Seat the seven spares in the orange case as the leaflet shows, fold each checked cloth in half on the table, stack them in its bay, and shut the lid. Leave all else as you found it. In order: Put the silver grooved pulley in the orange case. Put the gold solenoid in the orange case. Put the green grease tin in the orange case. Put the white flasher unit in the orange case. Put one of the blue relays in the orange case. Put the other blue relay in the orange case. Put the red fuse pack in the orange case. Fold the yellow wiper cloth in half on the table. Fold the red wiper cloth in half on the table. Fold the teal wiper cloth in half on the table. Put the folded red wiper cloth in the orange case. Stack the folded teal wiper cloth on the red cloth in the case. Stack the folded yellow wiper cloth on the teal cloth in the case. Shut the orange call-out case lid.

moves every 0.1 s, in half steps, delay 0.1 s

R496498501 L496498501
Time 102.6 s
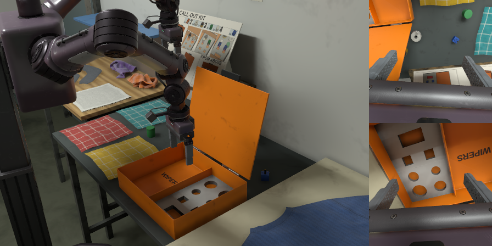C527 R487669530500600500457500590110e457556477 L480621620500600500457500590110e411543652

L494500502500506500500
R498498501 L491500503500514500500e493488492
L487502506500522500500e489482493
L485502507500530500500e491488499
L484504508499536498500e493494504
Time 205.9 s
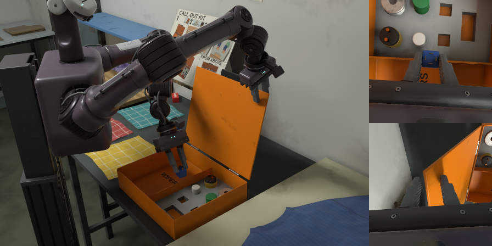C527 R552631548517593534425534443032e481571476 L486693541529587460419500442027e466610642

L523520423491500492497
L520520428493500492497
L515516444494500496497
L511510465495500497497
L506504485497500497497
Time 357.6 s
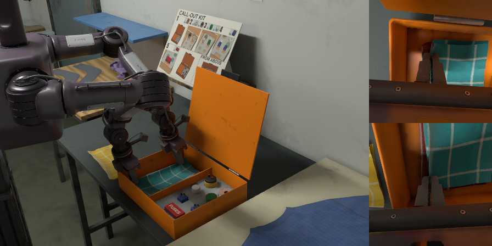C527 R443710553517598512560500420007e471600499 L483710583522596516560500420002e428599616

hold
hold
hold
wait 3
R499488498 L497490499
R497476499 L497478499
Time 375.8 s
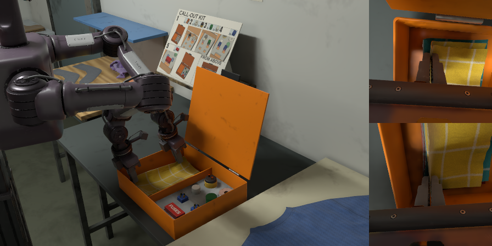C527 R443709554517598512559500420003e472602497 L482709584521596517560501420002e427598617

R497498499500500500526 L499500498500500500527
hold
hold
L498498501
hold
hold
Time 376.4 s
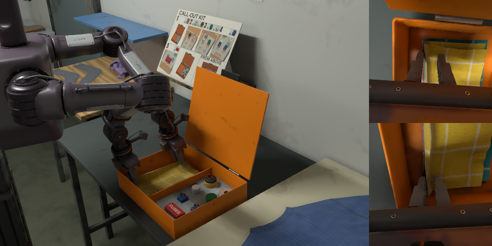C527 R443709554517598512560500420021e472602497 L483709584521596517560501420029e428598617

hold
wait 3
R497490499 L497488499
R497478499 L495476497498502501500
R499466496 L495466497
R499460496499500503500 L495458497498500501500
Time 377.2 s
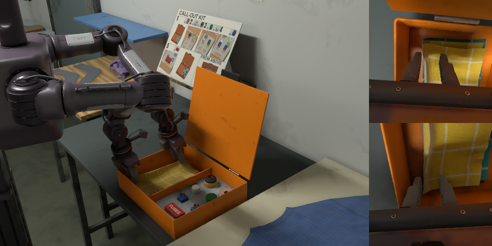C527 R443706554517598512559500420029e472600497 L482707583521596516560500420029e427597618

R503456495496506506500 L492452496495500504500
R504454494494514508504 L491450497494500508500
R507456496492518509500 L486452503493500511500
R509462497493520511511 L480454509491500511500
R515474499496526508500 L468460519492500509500
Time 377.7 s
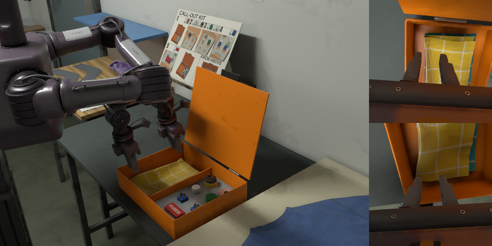C527 R444695553512599507552500415029e472594493 L480694583516598512560500420029e425590622

R520484502499532504512 L456470527494500508504e472476537
R520492502499536504500 L446480539496500508500
R520496502499536504507 L437486546496500506507
R520498504499534504500e501500496 L430490551496500506500
R520498504499534504507 L429492553496500506500
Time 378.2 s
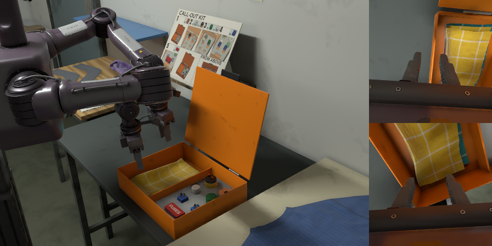C527 R449691553507600503525501403053e473593490 L468687592509599506559500420036e415584634

R520498504499534503500 L429494553496500506500
R520498502499534503507 L429496553496500506505
R520498502501534504500 L430498555497500505500e434494543
R522498501501534504507e499496498 L430500555497500505500
R522498501499534504500e500494500 L432502554
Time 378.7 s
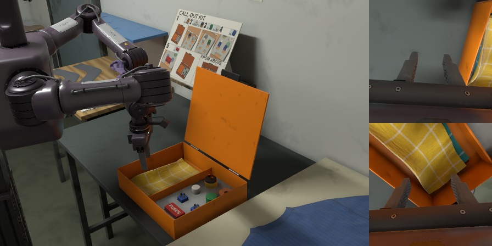C527 R455691554504600501492501400067e473594489 L450686608504600502559499420041e397583650

R520498504499534504507e501502497 L432506554499500503505
R518500504501536504500e500508500 L434506554e418528532
R518504504501534502505 L434506556499500503500e416532526
R517508507501534502500 L430508557
R518510509500534500505 L436506553501500502504
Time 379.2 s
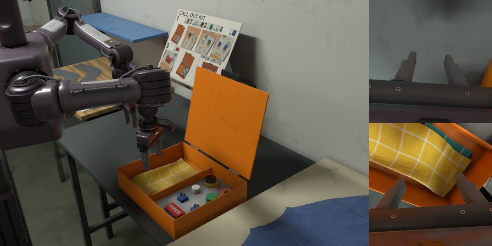C527 R461691556500600500460500408086e473594489 L432687623502600500559499420046e374587659

R516512509500534500500 L448506541
R515514508500534500505 L465504528501500502500
R515514508500536500500 L483500512
R514514510500534500504
R510516511500530500500
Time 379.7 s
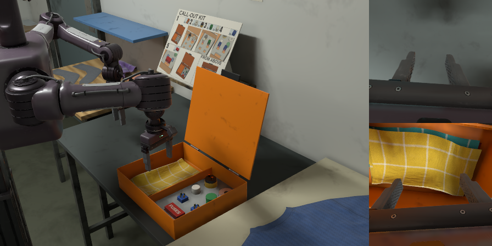C527 R466695559500600499432500427096e473599491 L420689634501600500559499420050e357591661

R506516511502524499500
R502510506501514497500
hold
R499498496500500500500
hold
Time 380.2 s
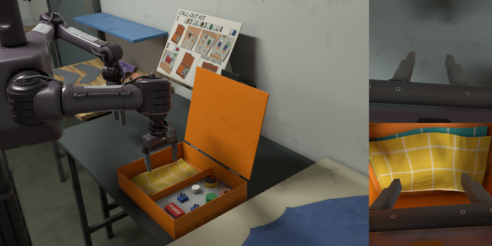C527 R468698561501600500420500440100e472602493 L420689634501600500559500420050e357591661

hold
hold
hold
R501498496 L499498496
hold
hold
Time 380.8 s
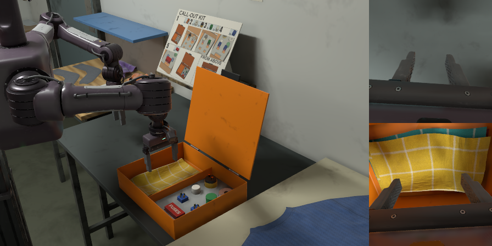C527 R468698561500600500420500440100e472602493 L420689634501600500559500420050e358591661

hold
R496506499500502500494
R492514501500502500483
R488520502
R487524504502500499475
R485524507
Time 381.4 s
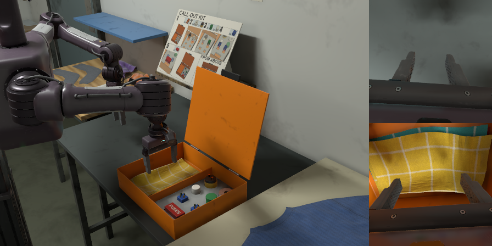C527 R467701561500600499419500441092e472604494 L420689634501600500559500420050e358591661

R485522507
R485520507
R488516508
R489514510
R491512509
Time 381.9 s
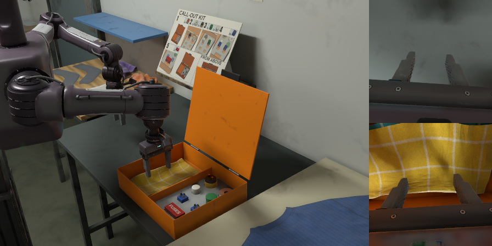C527 R463707564500600500419500441075e471608497 L420689634501600500559500420050e358591661

R491510509
R491508509
R490508508
R492508507
R493508504
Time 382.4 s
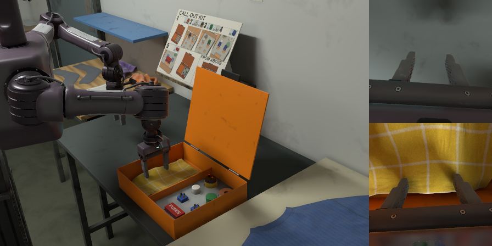C527 R461710567500600500419500441075e470610501 L420689634501600500559500420050e358591661

R494508502
R494508502
R496506501
R498504501
R498504501
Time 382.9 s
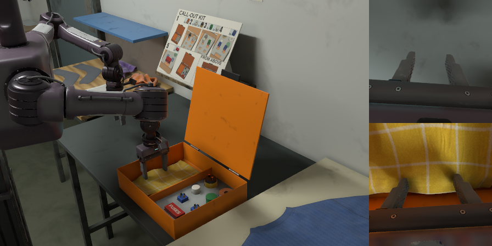C527 R460712569500600500419500441075e469612503 L420689634501600500559500420050e358591661

hold
hold
hold
R499496496e499492504 L499496498
R499488496e499482504 L499488498e506486500
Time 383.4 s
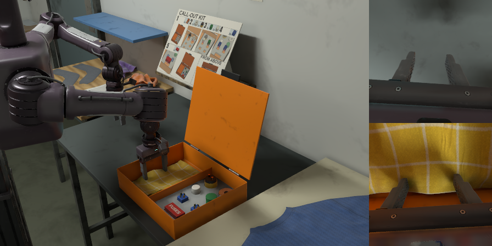C527 R460713569500600500419500441075e469612503 L420689634501600500559500420050e358591661

R499476498e499474504 L499476498e506474500
R499464498e499468503 L499464496e504466501
R499452498e499458503 L497454497e503458501
R499446496e501452502 L497446497e502452499
R499452496e501458502 L499450498e502458499
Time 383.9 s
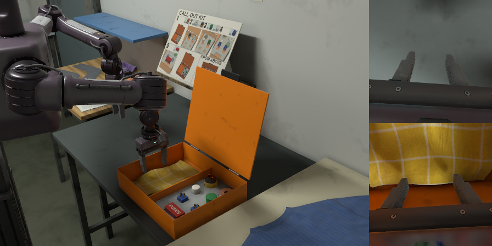C527 R460704569500600500420500441075e469604503 L420680634501600500559500420050e357584661

R499462496e499466503 L499460498e504466501
R499458498e499462503 L499458498e504462501
R499460498e499460503 L499460498e506456500
R497460497e499462503 L499460496e506458500
R497458497e499462503 L499458496e504460501
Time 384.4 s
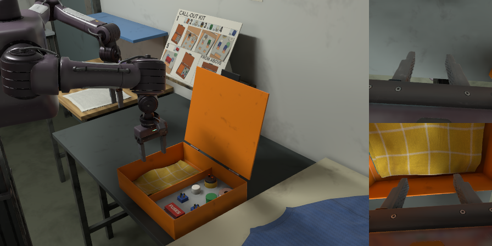C527 R460692569500600500419500441075e469592503 L420668634501600500559500420050e357573661

R499460498e497462505 L497460497e504460501
R499458498e497460505 L497458499e506456500
R497456497e499458504 L499454498e506454500
R499458496e499460503 L499458496e506460500
R499460496e499460503 L499458496e506460500
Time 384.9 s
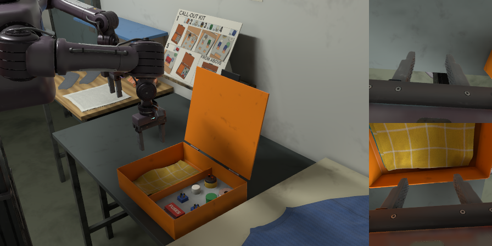C527 R460681569500600500420500441075e469581503 L420657634501600500559500420050e357561661

R499458498e499460504 L499458498e506456500
R499462498e499466504 L499462498e506462500
R499468496e497470503 L497468497e504468501
R499476496e496472506 L497476497e509466501
L499488496
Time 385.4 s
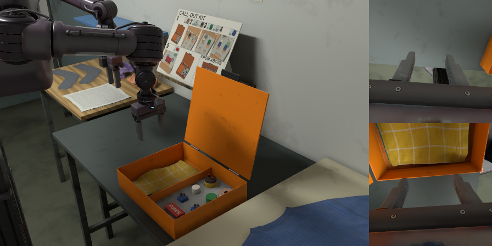C527 R460671569500600500419500441075e469571503 L420647634501600500559500420050e357551661

hold
R499498498 L499498498
hold
hold
R510480492500500500497
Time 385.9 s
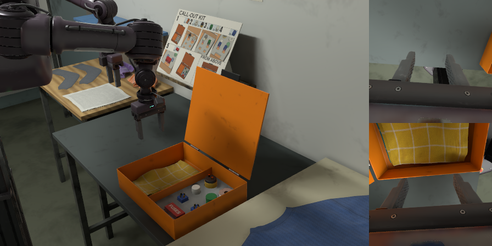C527 R460671569500600500419500441075e469569503 L420647634501600500559500420050e358549661

R526458489500500500494
R541438484
R551428481501500502490
R555422482e511438482
R555420482500500500496e506426485
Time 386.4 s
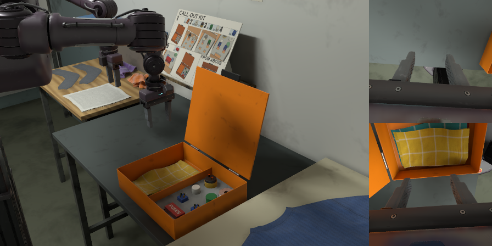C527 R470657566499600500420500441065e471562498 L420647634501600500559500420050e358549661

R556420483e501420489
R556424485500500500495e497438492
R563430492506500492500e499456484
R566436497511500484496e499464473
R570440502516500480500
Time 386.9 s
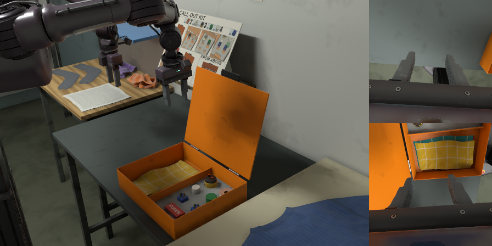C527 R486637563504600503420505441052e472544493 L420647634501600500559500420050e358549661

R570442508518500477495
R571444510518500477500
R571444510518500477496
R569448511518500477500
R566452514516500478500
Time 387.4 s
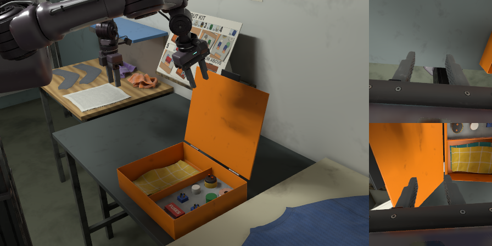C527 R506621566525595519424531443043e471537483 L420647634501600500559500420050e357549661

R563464517511500484500e497490505
R553476520
R548488524503500497500
R542496524
R534498518500500500500
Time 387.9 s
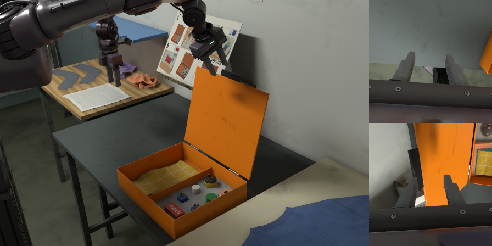C527 R522615572534591525427542446043e471535485 L420647634501600500559500420050e357549661

R521498512
R509498503
hold
hold
hold
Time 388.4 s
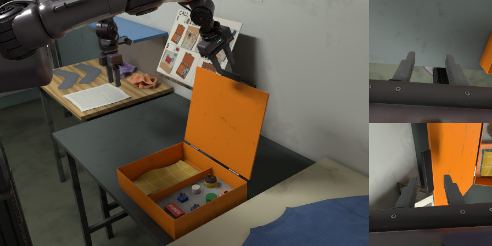C527 R527615574533591525427542446043e471537491 L420647634501600500559500420050e357549661

R502508499
R506520504
R511532507
R513538506
R510530505501500497500
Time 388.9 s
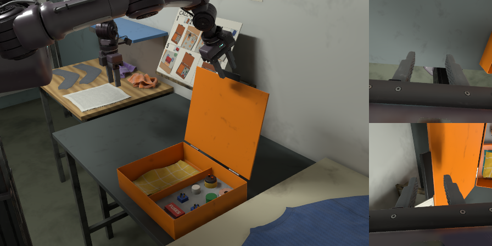C527 R529620576533591525427542446043e471539493 L420647634501600500559500420050e357549661

R502520499501500497497
R484508482
R465498470501500497500
R454490465503500497500e503484453
R451492461504500499500
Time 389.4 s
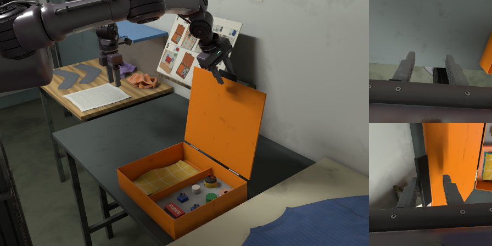C527 R526623573536590526428544446040e472541490 L420647634501600500559500420050e357549661

R453492459503500497500
R453494459501500497497
R451498460501500497500
R449500460503500497500
R449502460503500497500
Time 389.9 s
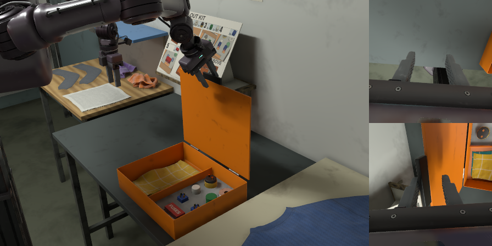C527 R512622563539588529430548448037e472538475 L420647634501600500559500420050e357549661

R451504460503500497497e494496462
R451506460503500497500
R451508460503500497500
R453512461503500497500
R456514464503500497500
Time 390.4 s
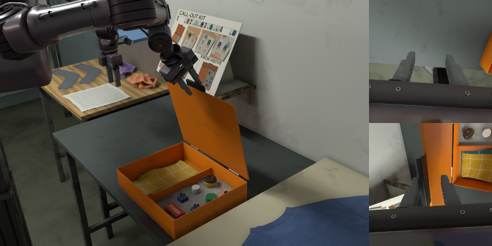C527 R499624553542585531431552449034e469538462 L420647634501600500559500420050e357549661

R457514466503500497500
R458514468503500495496
R460516469503500495500
R462520468503500497500e491508473
R462522468503500497500
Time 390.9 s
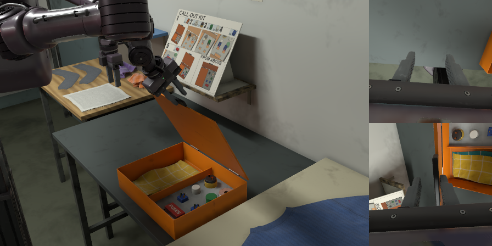C527 R487628545545583534434556451030e467542453 L420647634501600500559500420050e358549661

R463524470503500495500
R463528470503500495500
R463532470503500497500
R463534472503500497500
R463538472505500496500
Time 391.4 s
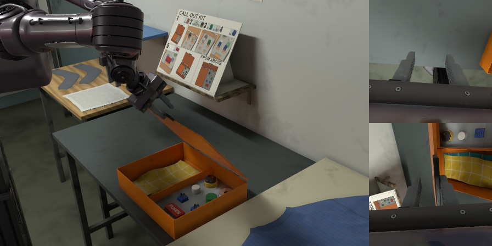C527 R477636537548580536436560452031e464547446 L420646634501600500559500420050e358549661

R463542472505500496500e473554450
R463544472503500497500e465564444
R465546472503498495500e459556448
R466546473504498494500e463546460
R469548477e473544475
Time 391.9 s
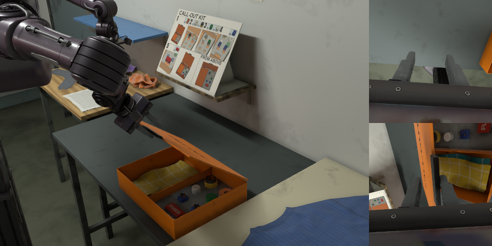C527 R467649530551577538438564454031e457560434 L420646633501600500559500420050e358549661

R472550478505500496500e482548491
R475550481504500494500e488552502
R477552480504500494500e487556506
R478552484504500494500e485556507
R480552485504500494503e481556506
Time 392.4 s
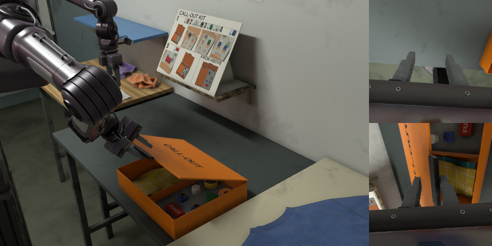C527 R460663524554574540440567456031e451574431 L420646634501600500559500420050e358549661

R483554487504500494500e476554504
R483556487504500494500e474552504
R486554490504500494500e479544505
R489550491e479538507
R492544494503500497500
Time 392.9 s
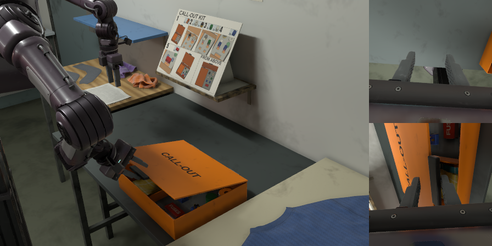C527 R456679521557570543444571458034e445588433 L420646633501600500559500420050e358549661

R492538496
R495532497501500497500
R495526497
R497514499502500499500
hold
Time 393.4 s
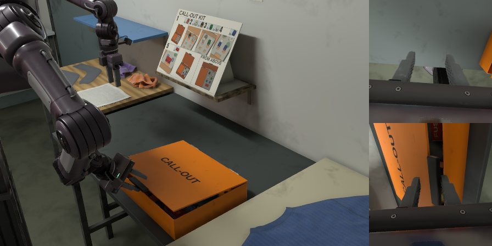C527 R455688520558569543445573459034e442595436 L420646634501600500559500420050e358549661

L497498499
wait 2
R497504499
R498512501
R498516501
R498516501501502497500
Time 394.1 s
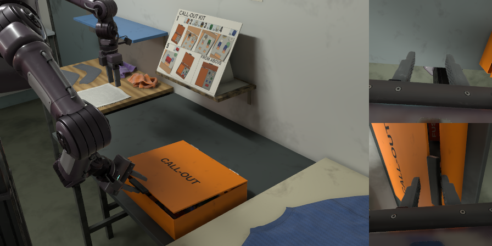C527 R454690520558568544445573459034e442596437 L420646633501600500559500420050e358549661

R498514501
R498514501
R500512500
R500510500
R500508500502500499500
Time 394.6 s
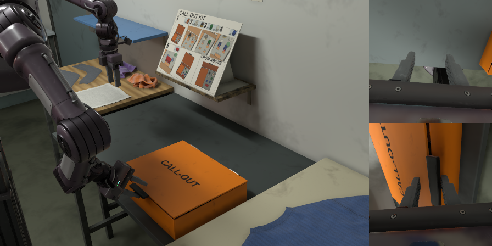C527 R454695520559568543446574460034e441599439 L420646634501600500559500420050e358549661

R500508500
R500506500
R497508499499500498503
R497508497
R497506497
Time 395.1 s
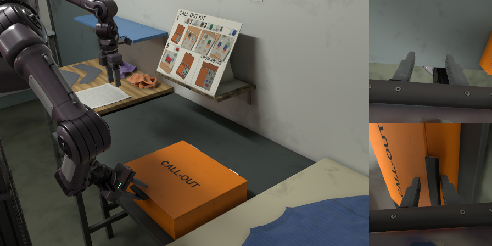C527 R455697521560567544446574460034e441601440 L420646634501600500559500420050e358549661

hold
R497502499500500500503
hold
hold
hold
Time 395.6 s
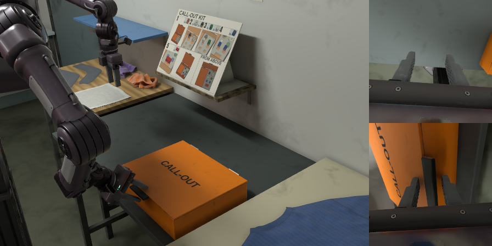C527 R454698520560567544446574460037e440602441 L420646634501600500559500420050e358549661

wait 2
R494492494
R488486489500500500506
R482480485
R478474484502500499511
R477470482
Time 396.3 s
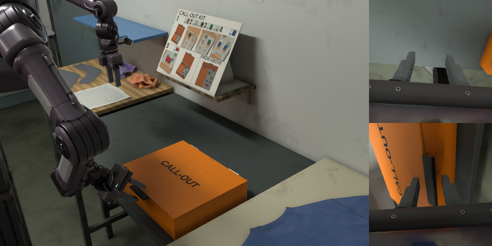C527 R452695519560567544446574460037e440600439 L420646634501600500559500420050e358549661

R477466482500500500517
R477462480
R475458481500500500508
R475454481e484482472
R477454482501500497504e478482467
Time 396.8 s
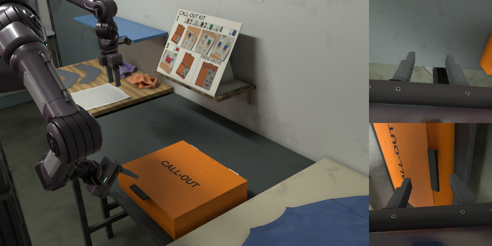C527 R446686514560567544446574460066e438596433 L420646634501600500559500420050e358549661

R480464485
R486476490500500500500
R494488494
R497496499
hold
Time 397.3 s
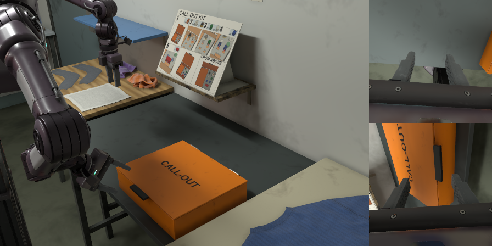C527 R442677511560567544446574460070e434593427 L420646634501600500559500420050e358549661

hold
hold
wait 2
R496500499
hold
hold
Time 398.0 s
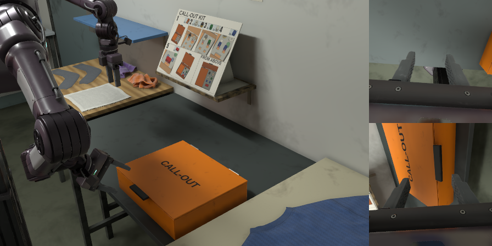C527 R441678511560567544446574460070e434593427 L420646634501600500559500420050e358549661

hold
hold
hold
hold
hold
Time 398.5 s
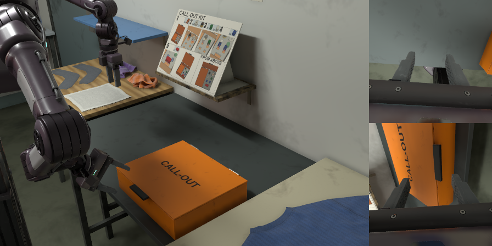C527 R441678511560567544446574460070e434593427 L420646634501600500559500420050e358549661

hold
hold
hold
hold
hold
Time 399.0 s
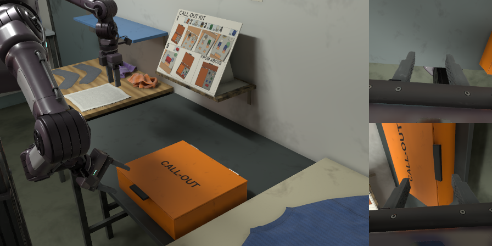C527 R441678511560567544446574460070e434593427 L420646634501600500559500420050e358549661

done
